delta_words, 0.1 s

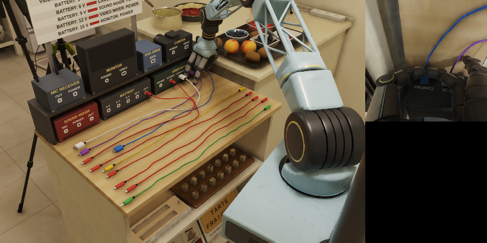R 98 791 1507, -7 99 14, -69 6 -72, 0, tips 0 -13 159, 30 95 176, 0 8 161, -30 95 176. Camera 832, 0 59 81, 100 0 0

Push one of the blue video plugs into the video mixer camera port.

R left 6 up 3 away 6 tipaway 1 ccw 1 tipleft 1t500505497i500500500m500492495r500501500
